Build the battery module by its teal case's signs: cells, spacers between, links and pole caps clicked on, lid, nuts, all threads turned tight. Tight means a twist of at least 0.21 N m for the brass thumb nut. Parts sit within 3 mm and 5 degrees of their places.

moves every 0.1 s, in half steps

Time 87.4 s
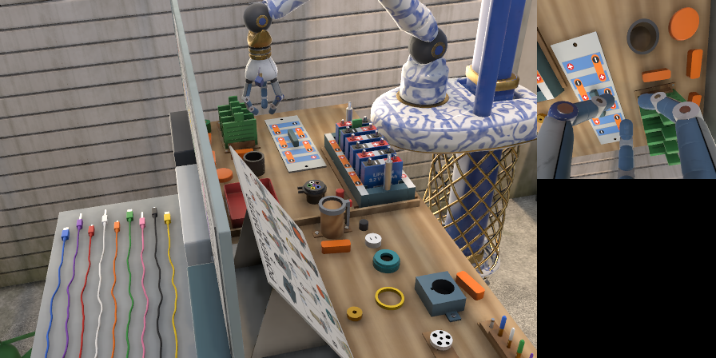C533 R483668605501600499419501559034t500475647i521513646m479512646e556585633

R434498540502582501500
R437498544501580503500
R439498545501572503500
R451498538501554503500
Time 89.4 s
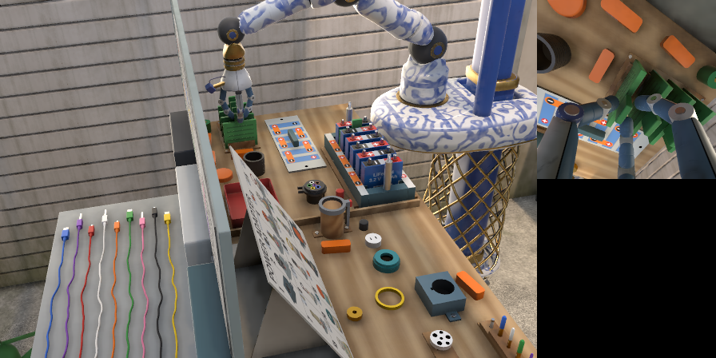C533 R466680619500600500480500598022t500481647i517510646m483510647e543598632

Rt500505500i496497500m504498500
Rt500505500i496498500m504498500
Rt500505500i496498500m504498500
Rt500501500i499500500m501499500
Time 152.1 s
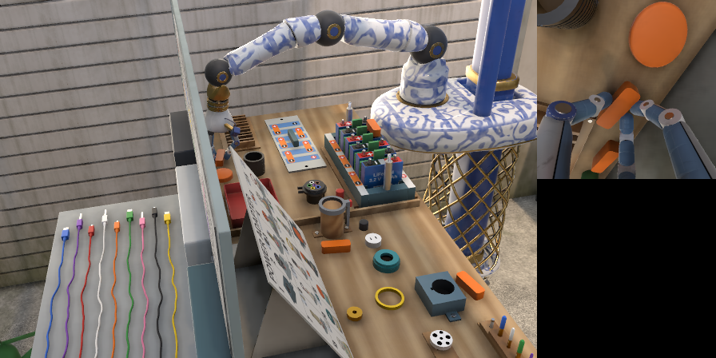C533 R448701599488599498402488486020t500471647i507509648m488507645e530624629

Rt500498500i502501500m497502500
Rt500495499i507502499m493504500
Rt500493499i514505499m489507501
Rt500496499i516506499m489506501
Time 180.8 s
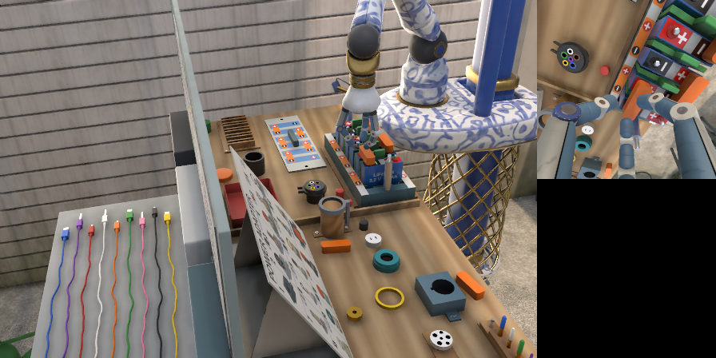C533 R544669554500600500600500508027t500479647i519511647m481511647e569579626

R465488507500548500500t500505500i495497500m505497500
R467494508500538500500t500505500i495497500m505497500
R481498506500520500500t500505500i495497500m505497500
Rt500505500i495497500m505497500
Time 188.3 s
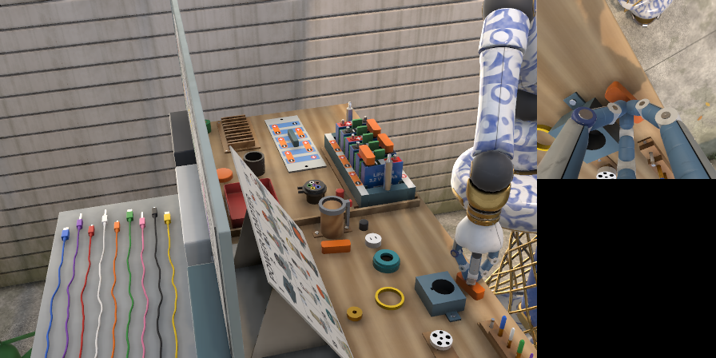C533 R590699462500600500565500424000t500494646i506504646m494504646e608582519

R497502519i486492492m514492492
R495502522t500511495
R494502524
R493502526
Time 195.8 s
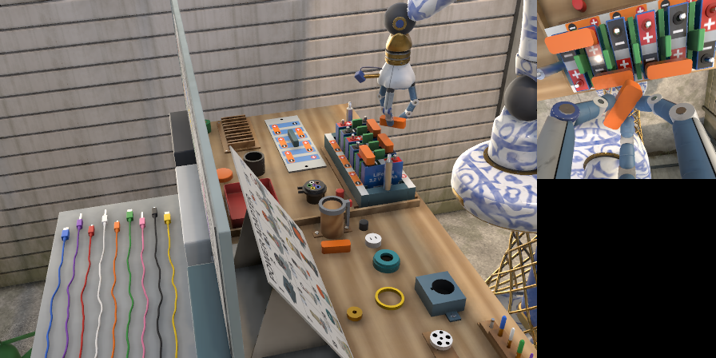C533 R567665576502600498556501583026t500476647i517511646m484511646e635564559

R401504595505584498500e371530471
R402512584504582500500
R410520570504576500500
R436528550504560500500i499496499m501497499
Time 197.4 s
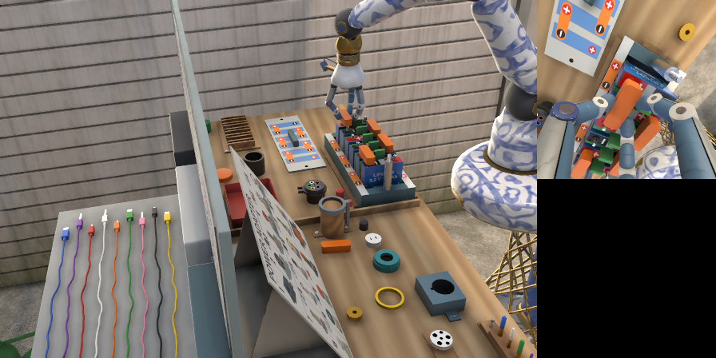C533 R542673596501600501598499519026t500476647i517510646m483511646e602576554

R503508499
R502510501
R500508500
R500508500
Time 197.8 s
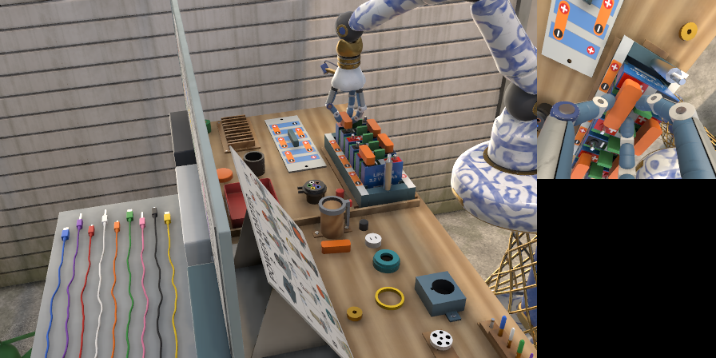C533 R542675597501600501598499519026t500476647i517510646m483511646e601576554

R501508498
R500508500
R500508500
R500508500
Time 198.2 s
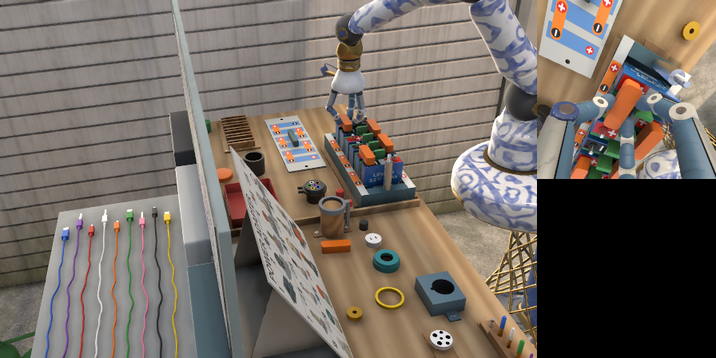C533 R543677596501600501598499519026t500476647i517510646m483511646e600577554

R500506500
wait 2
Rt500504499i499498500m500497500
R500498500t500501500i500499500m500499500
R500496500t500499500i501500500m499500500
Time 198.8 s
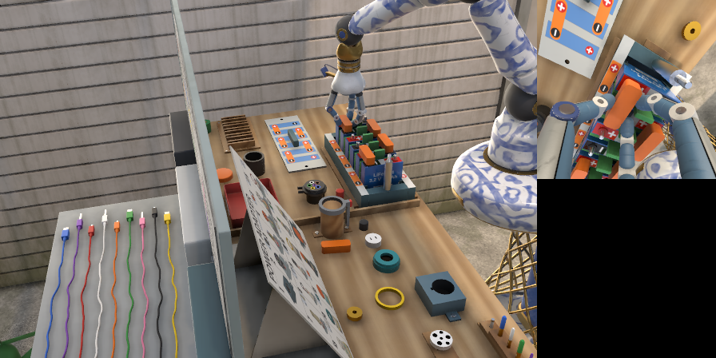C533 R543677596501600501598499519027t500475647i518510646m483511646e600577554

R500494500t500499500i501501500m499501500
R500486500t500498500i502501500m498501500
R498476499i502501500m498501500
R489476499m498501500
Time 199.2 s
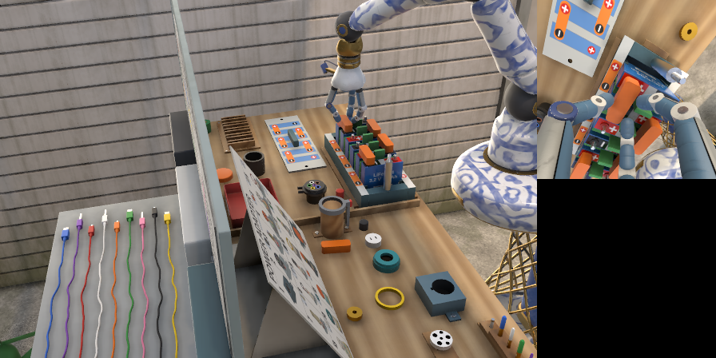C533 R542673596501600501598499519031t500473647i519512646m481512646e601576554

R479486498499500502500i503501500m497501500
R475496496i503501500m497501500
R479502496
R490512497t500500499m498500500
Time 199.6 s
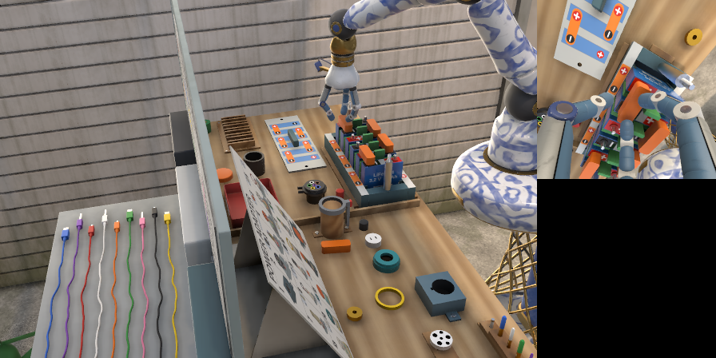C533 R538673596500600500598500519035t500473647i522512646m478513646e599577554

R496520500i501501500
R500520500
R500522500i501501501m499500501
R500522500m499501502
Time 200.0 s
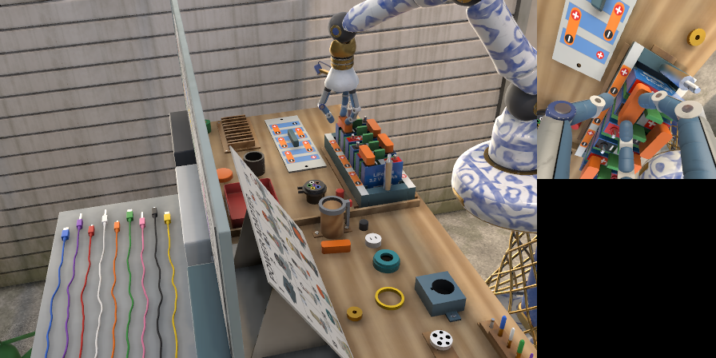C533 R538674596500600500598500519036t500473646i523512645m478512644e598578554

hold
Ri501502502m498502503
Ri501503503
R497518501m498502504
R497502501m498503504
R499486497t500497500i505505503m494504504
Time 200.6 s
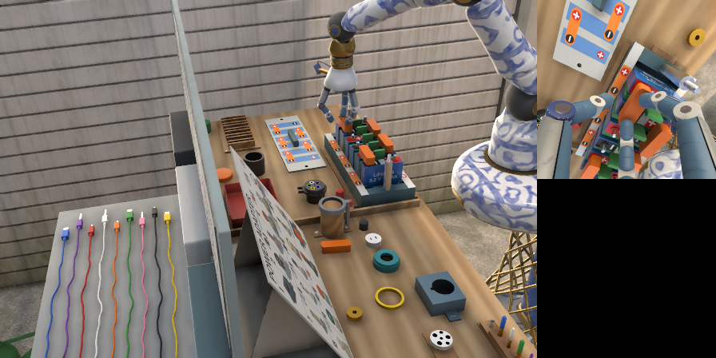C533 R537674596500600500598500519037t500473646i523514647m478513647e598578554

R499472484499496502500i505505502m493504503
R497464462499490502500i503502500m495502500
R492472428500478500500i500499498m500500498
R487484399500466500500
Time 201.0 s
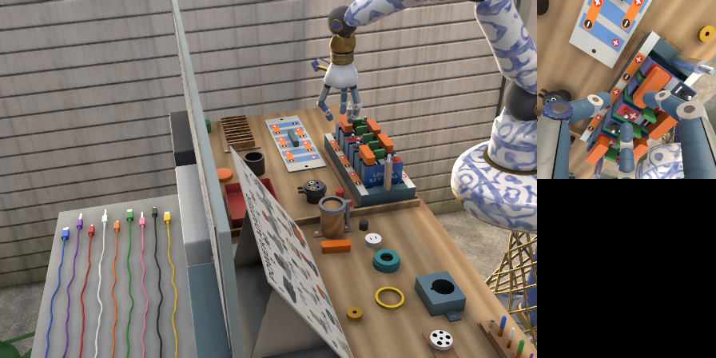C533 R536668585500600500595500530045t500470646i526516647m473516648e603576551

R485496382500458500500i500499499
R485502377500456500500
R484506375498454499500
R487508374498452499500
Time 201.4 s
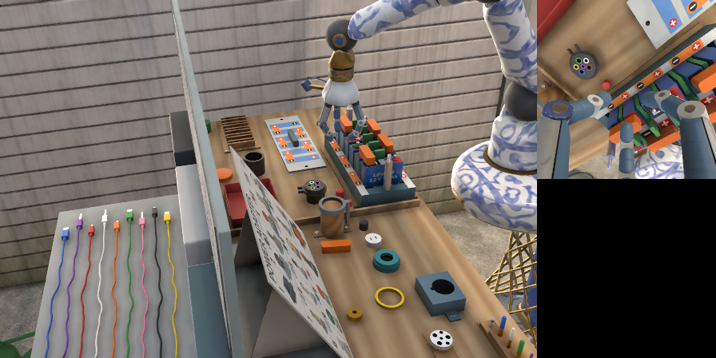C533 R533668559500600500580500559044t500470646i526515646m474515647e606574545

R487512374498452499500
R487514374500454500500
R486516375500454500500
R484514375497452501500
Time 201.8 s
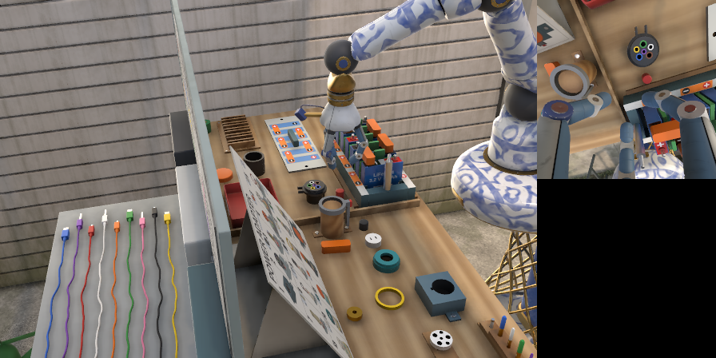C533 R530671532500600501555499583044t500470646i526515646m474515647e605577537

R485516373497452501500
R486516375497454501500
R487518376498454499500
R487524381498454499500
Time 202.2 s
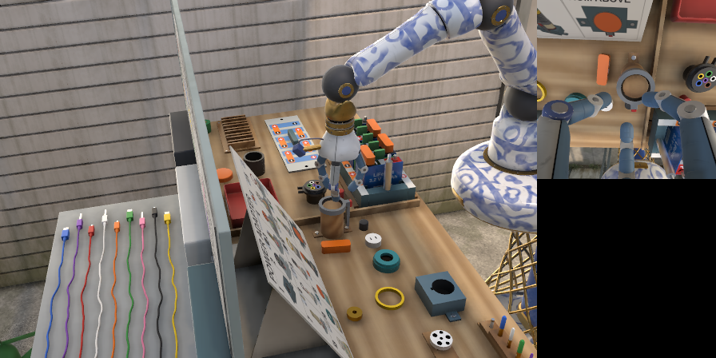C533 R527675506501600501524499597044t500470646i526515646m474515647e600583528

R488542401499456502500
R490558427499460502500
R495556461497470501500
R498544486497480501500
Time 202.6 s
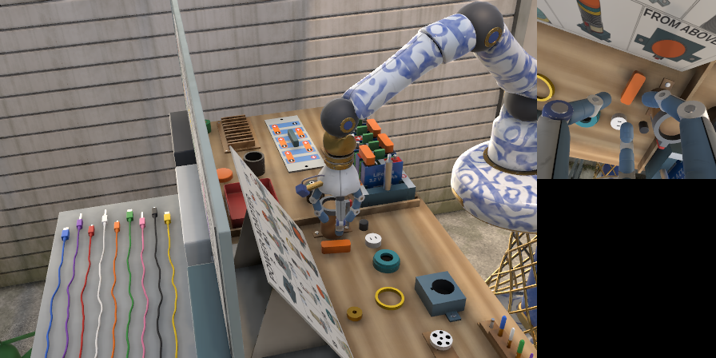C533 R526686492500600500498500600044t500470646i526515646m474515647e595591521

R501524498
hold
R499500502500500500500
hold
R499500502
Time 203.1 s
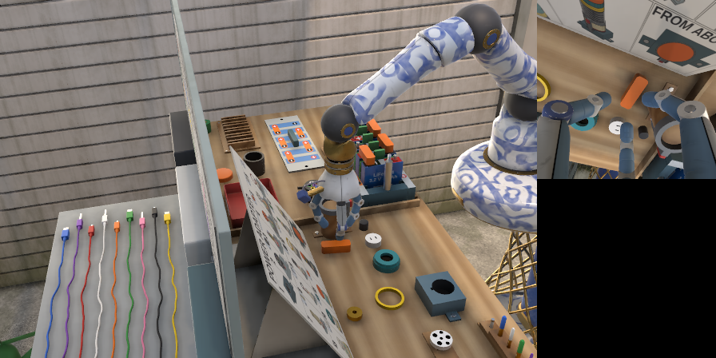C533 R526688492500600500495500600044t500470646i526515646m474515647e594592520

R501504503
R500508504
R499508506
R499508506
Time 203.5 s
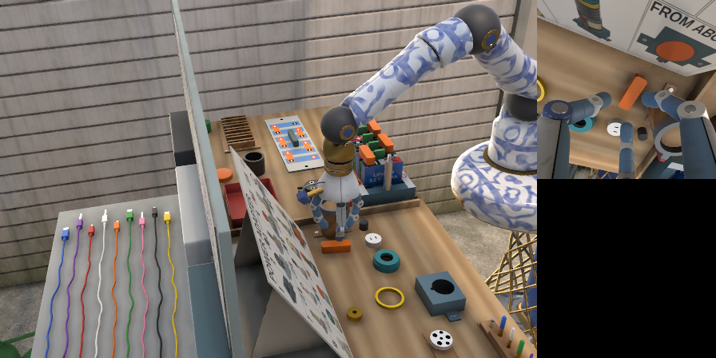C533 R526689493500600500495500600044t500470646i526515646m474515647e594592520

R500508504500498500500
R500508504
R499508506
R499508506
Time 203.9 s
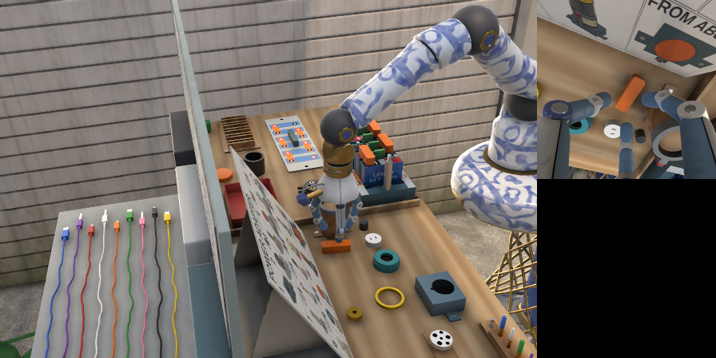C533 R525691494500600500494500600044t500470646i526515646m474515647e593593521

R500508504
R500508504
R499508506
R499508506
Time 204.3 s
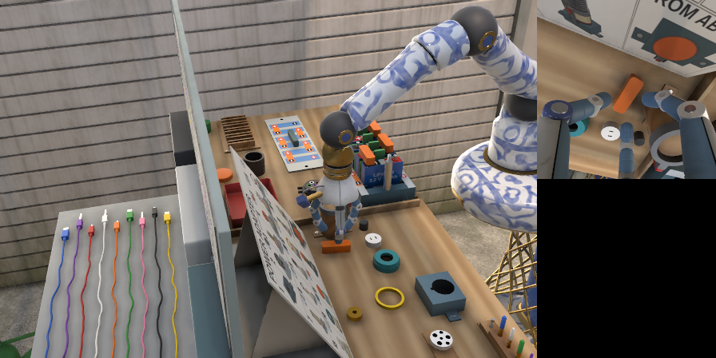C533 R525693495500600500495500600044t500470646i526515646m474515647e593593521

R500508504
R500508504
R499508506
R499508506
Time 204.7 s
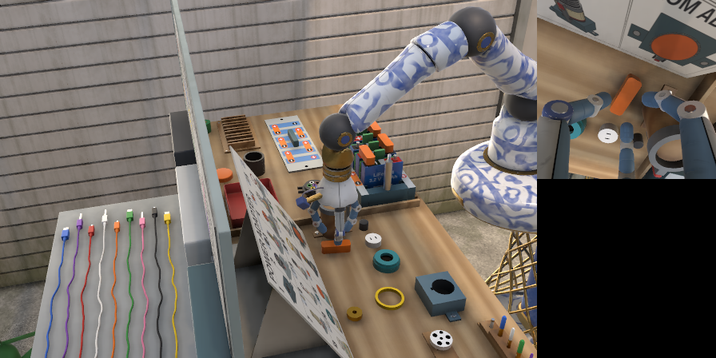C533 R525695496500600500494500600044t500470646i526515646m474515647e592594521

R500508504
R500510504
R500510504
R501510503
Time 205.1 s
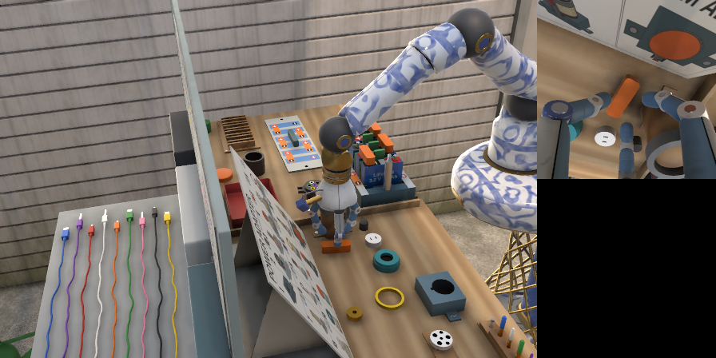C533 R525697497500600500494500600044t500470646i526515646m474515647e591594521

R500510500
R500510500
R500508500
R500508500
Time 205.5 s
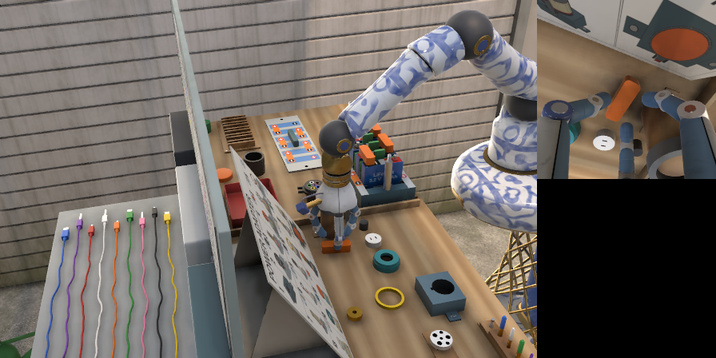C533 R525699497500600500495500600044t500470646i526515646m474515647e591595521

R500510500
R500510500
R500510500
R500508500
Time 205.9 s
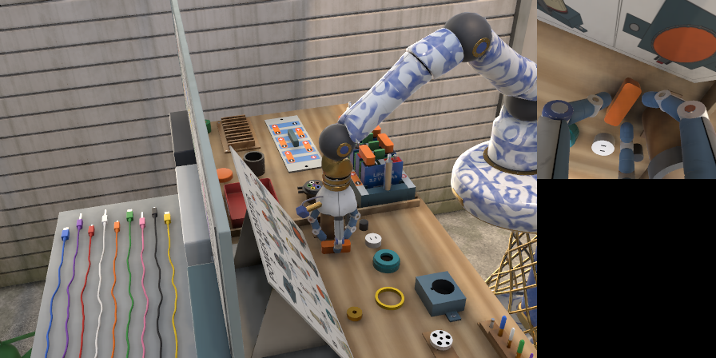C533 R525701497500600500495500600044t500470646i526515646m474515647e590596520

R500508500
R502510501
hold
hold
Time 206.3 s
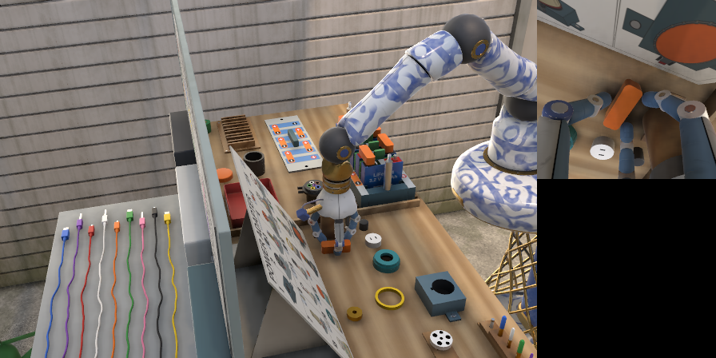C533 R525703497500600500495500600044t500470646i526515646m474515647e589597520

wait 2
Rt500502500i498499500m502498500
Rt500504500i496498500m504497500
Rm504497500
Rt500504500i496497500m505497500
Rt500504500i496497500m505497500
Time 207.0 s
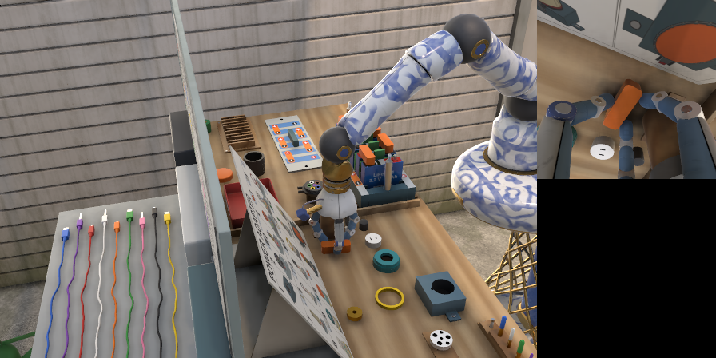C533 R525703497500600500494500600035t500474646i522513646m478513647e590597520

Rt500504500i496497500m505497500
Rt500499500i496498500m505497500
Rt500499500i495497500m500500499
Ri495497500
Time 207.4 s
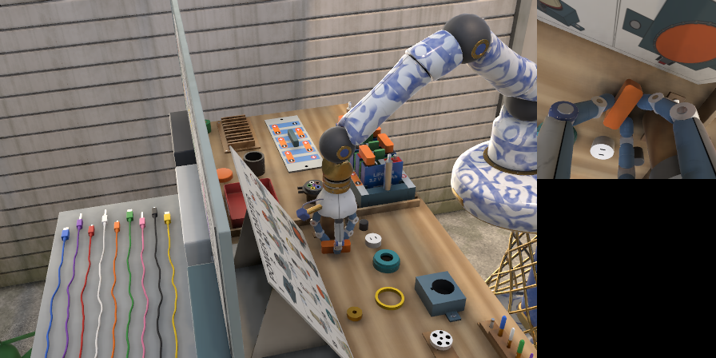C533 R525702497500600500494500600030t500474647i519511647m482511647e590597520

Ri495497500
R500500500500498500500i495497499
Ri494496499
Rt500504499i495497497m503498499
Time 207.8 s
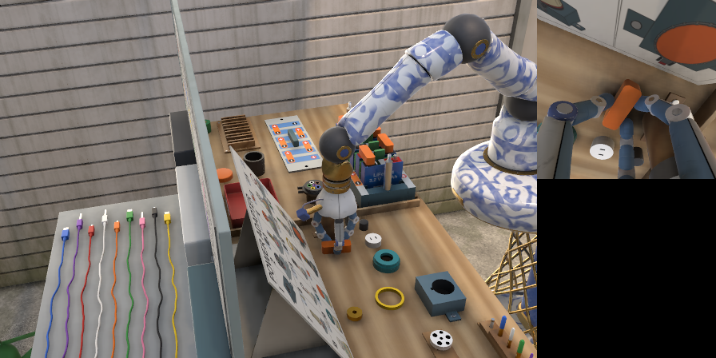C533 R525703497500600500494500600028t500474647i515509647m480512646e589597520

Rt500505498i495496497m505497498
hold
Rm503498499
Ri496496498
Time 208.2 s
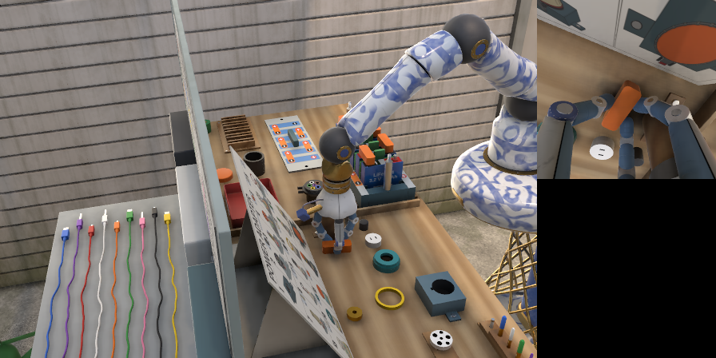C533 R525703497500600500494500600024t500475646i513509646m484510645e589597520

Rm501499500
hold
hold
R500480500
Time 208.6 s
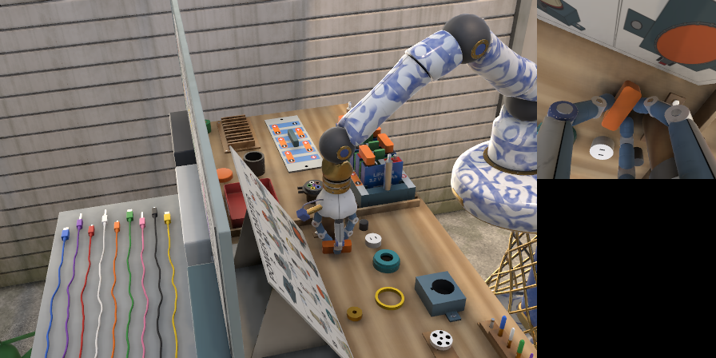C533 R525702497500600500494500600024t500475646i513510646m484510645e589597520

R500456500
R499424502
R499398502
R501384507
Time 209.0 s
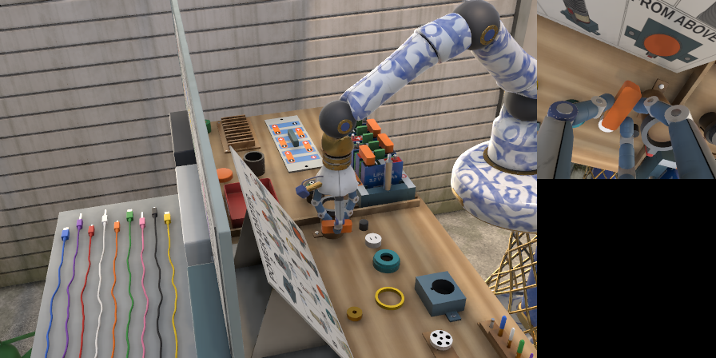C533 R525688497500600500494500600024t500475646i513510646m484510645e594591523

R502384513500502500500
R505406521500506500500
R508436531501512498500
R514468555500526500500i497495498
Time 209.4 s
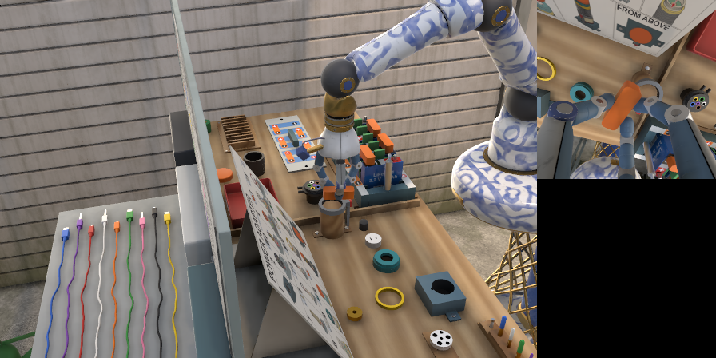C533 R527668503500600500500500600024t500475646i513510646m484510645e600584527

R522488579500542500500
R530494603500554500500
R533494619500560500500
R536496627500562500500
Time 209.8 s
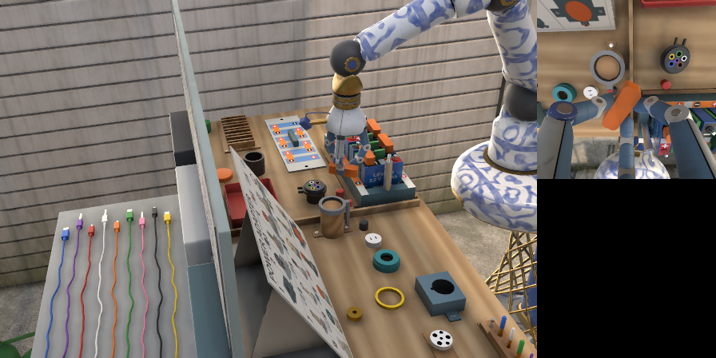C533 R533667525499600499539501592024t500475646i513509646m484510645e607576535

R537496628498562499500
R537496629498562499500
R535494628500562500500
R535494628500562500500
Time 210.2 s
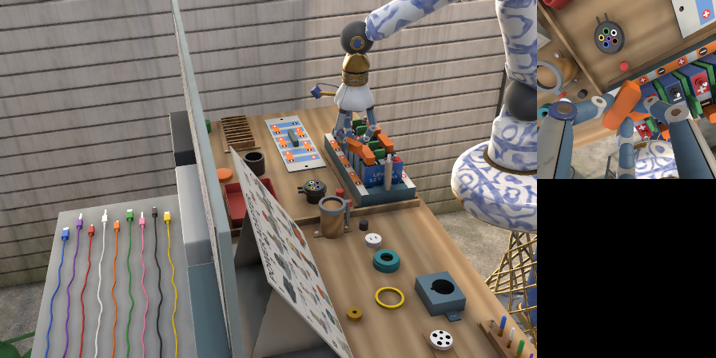C533 R540666552498600498575503566024t500475646i513509646m484510645e614571545

R534496626500562500500
R531500610501560498500
R526506588501556498500
R517518554501542498500
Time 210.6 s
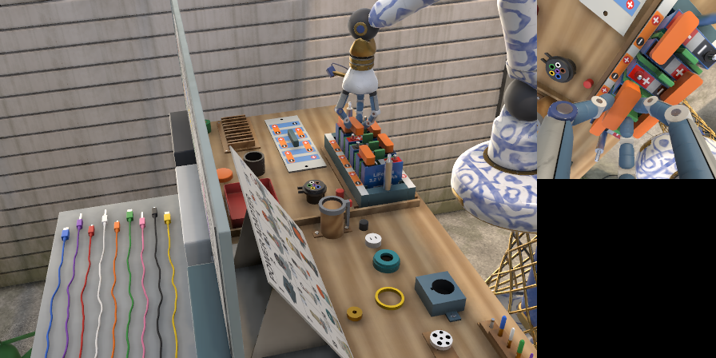C533 R547667573498600498596503528024t500475646i513509646m484510645e617569550

R507528526500526500500
R502522510500512500500
hold
hold
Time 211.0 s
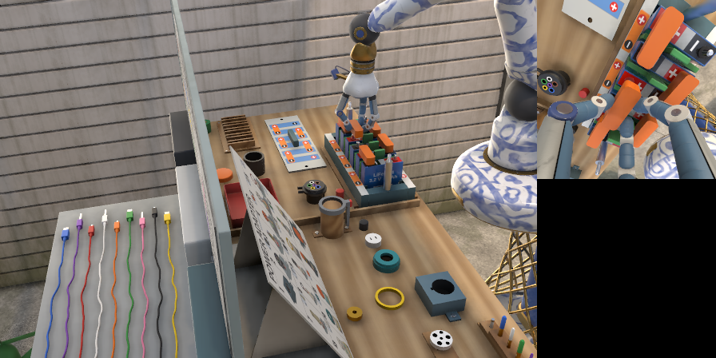C533 R547670576498600498598503520024t500475646i513509646m484510645e615570550

hold
hold
R500502500
R501508498501500498500
R501510498
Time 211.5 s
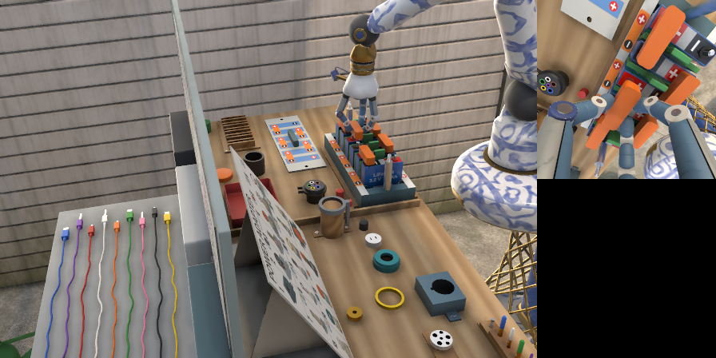C533 R547672575498600498598502521024t500475646i513509646m484510645e614570550

R501510498
R501510498
R501510498500498500500
R500510500
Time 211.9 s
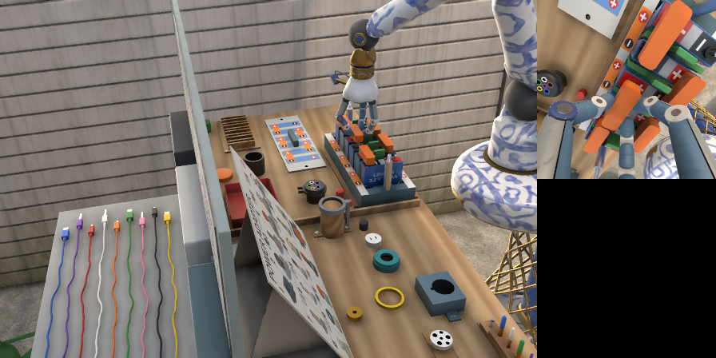C533 R547674575499600498598502521024t500475646i513509646m484510645e613571550

R502508501t500504499i497494498m500498500
R502510501
R500510500
R500510500
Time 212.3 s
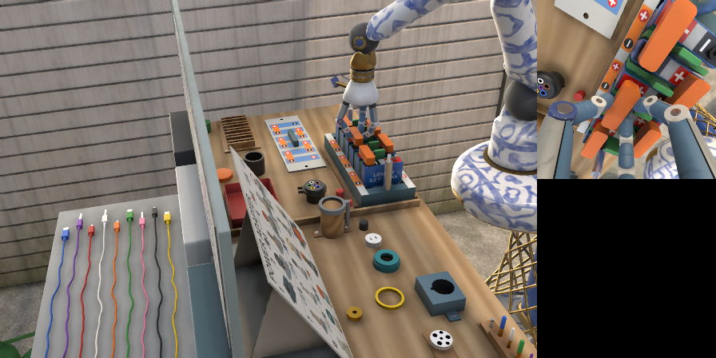C533 R547676575499600498598502521024t500474647i513509646m483509646e612571549

R500510500
R500510500
R500508500501500498500
hold
